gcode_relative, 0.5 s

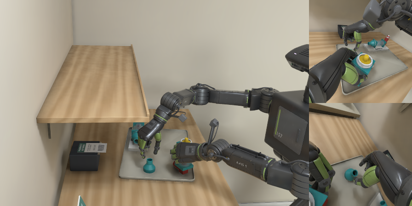R 629 -150 902, 0 0 -100, 95 31 0, 26, tips 15 18 125, 15 75 126, 6 43 74, -10 41 66, -21 39 59. L 498 -100 918, -30 -71 -63, -91 41 -3, 40, tips 15 -18 124, 20 -73 125, 4 -74 125, -13 -71 122, -28 -68 109. Base. Camera 1017 972 1597, -31 -87 -37, -95 32 4

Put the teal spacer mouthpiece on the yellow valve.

T1 G91 G1 X-1.6 Y-1.0 Z-21.5 A0.3 B-0.3 C0.5 S15.7
T1 M100 (thumb) -0.1 7.7 0.1
T1 M100 (index) 0.1 -9.5 0.0
T2 G91 G1 X0.0 Y0.0 Z0.0 A0.0 B0.0 C0.0 S25.4
